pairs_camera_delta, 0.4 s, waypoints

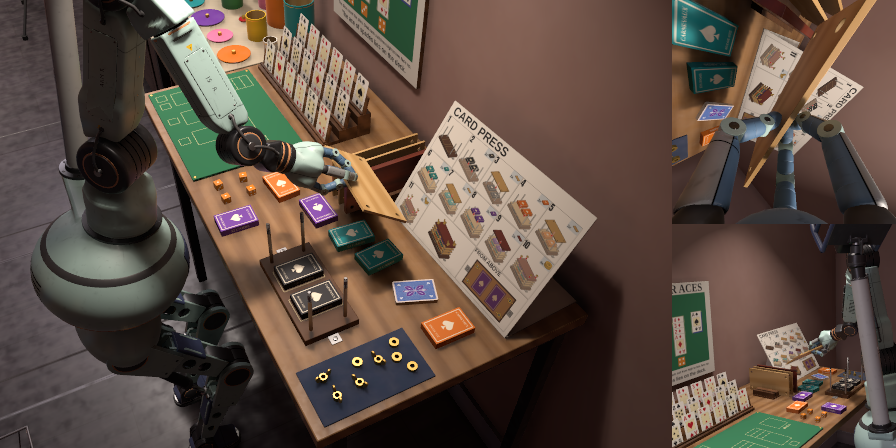R 28 -96 1333, 80 19 57, 50 -74 -46, 0, tips 0 -11 145, 6 5 144, -4 5 145. Base. Camera 1079, 0 -71 -71

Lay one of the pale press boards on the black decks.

position x=-80 y=+101 z=-63 rotation rx=+6.7 ry=+5.1 rz=-16.6 grip=+34 thumb thumb_x=+0 thumb_y=+28 thumb_z=-20 index index_x=-30 index_y=-19 index_z=-28 middle middle_x=+30 middle_y=-20 middle_z=-31 | base forward=+0 left=+0 turn_left=+0.0
